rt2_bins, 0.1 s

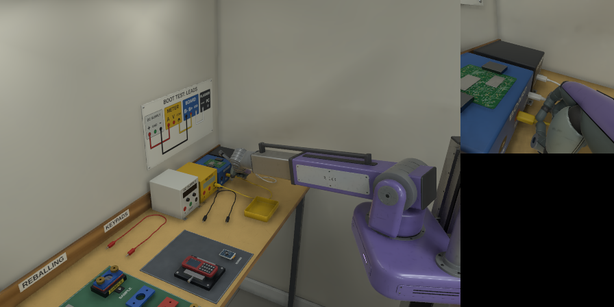R 568 -564 28, 40 -21 -89, -46 -89 0, 0, tips 13 42 102, 20 53 101, 7 33 70, -8 29 64, -17 31 57. Base. Camera 442 953 845, 8 -91 -41, -100 -9 0

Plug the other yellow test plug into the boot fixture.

0 128 128 128 128 129 128 255 128 128 128 128 128 128 128 128 128 128 128 128 128 128 128 128 128 128
